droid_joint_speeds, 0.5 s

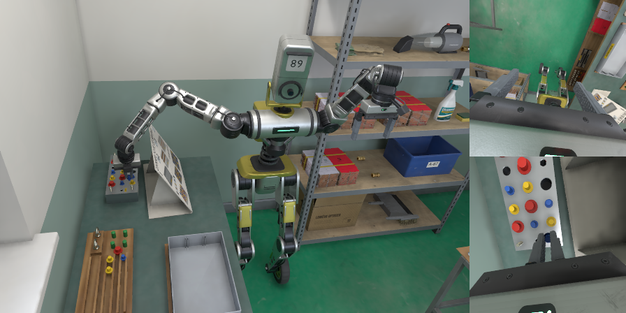R joints 58 128 -99 89 98 -69 135, -4 -667 127, -30 -2 -95, -7 100 0, 11. L joints 152 13 -134 56 -30 110 -152, 437 161 546, 0 0 -100, 0 -100 0, 110. Torso joints 435. Base. Camera 1326 -538 1109, -80 21 -56, 21 97 7

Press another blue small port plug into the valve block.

[0.22, 0.24, -0.45, -0.39, 0.25, 0.00, 0.03, 1.00, 0.00, 0.00, 0.00, 0.00, 0.00, 0.00, 0.00, 0.00, 0.000, 0.000, 0.000, 0.000]
